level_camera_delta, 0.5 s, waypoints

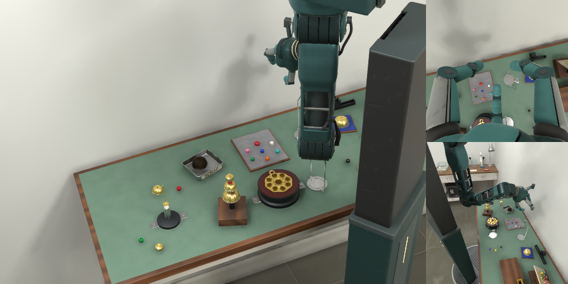R 129 1088 1597, -11 78 62, 89 35 -28, 57, tips 0 -37 152, 31 18 152, -32 18 152. Base. Camera 2179, -5 65 76, 100 8 0

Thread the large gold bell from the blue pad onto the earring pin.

R649511527467549512501t500500500i500499500m500500500 B500500500
